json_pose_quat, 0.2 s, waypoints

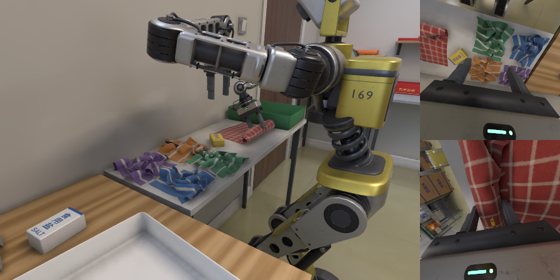R 374 -264 33, -52 -2 -86, 86 3 -52, 49. L 352 96 252, 0 0 -100, -4 100 0, 79. Base. Camera -150 805 413, 57 -75 -35, -79 -61 1
{"right": {"position": [0.374, -0.264, 0.033], "rotation": [0.188, -0.669, -0.693, 0.192], "gripper": 0.049}, "left": {"position": [0.352, 0.096, 0.252], "rotation": [0.000, 0.019, -1.000, -0.001], "gripper": 0.079}, "base": [0.000, 0.000, 0.000]}

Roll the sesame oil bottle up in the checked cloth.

{"right": {"position": [0.370, -0.264, 0.033], "rotation": [0.219, -0.660, -0.683, 0.223], "gripper": 0.044}}
